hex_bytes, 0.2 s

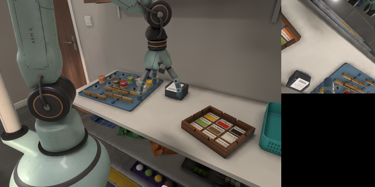R 44 301 551, 0 100 0, -91 0 43, 140, tips 0 -78 147, 67 39 147, -67 39 147. Base. Camera 605, -3 49 87, 100 6 0

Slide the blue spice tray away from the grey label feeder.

7149C18D88008056D82688008397FD7C17DB7FE83F7DB7FE800800800
